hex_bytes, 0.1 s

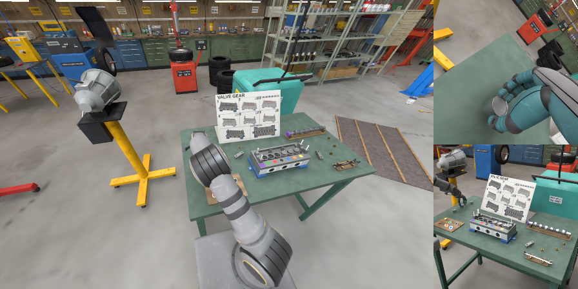R -118 626 592, 0 100 0, -25 0 97, 31, tips 12 17 104, 20 61 105, 5 61 105. Base. Camera 653, 0 70 72, 100 0 0

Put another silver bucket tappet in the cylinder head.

800800800800800800B418008158008007E88008007EA800800800800
